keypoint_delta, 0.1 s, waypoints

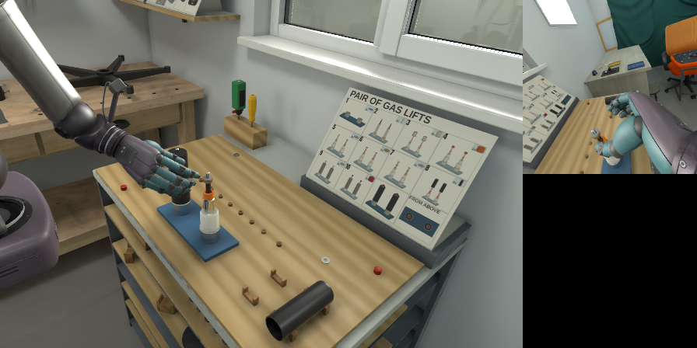R -142 388 646, 73 55 40, 50 -4 -86, 64, tips 15 7 125, 21 86 126, 4 86 126, -13 87 122, -28 89 109. Base. Camera 629, 2 52 85, 100 -5 0

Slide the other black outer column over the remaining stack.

R625494441440562472449562478t500500500i500500500m500500500r500500500l500500500 B500500500
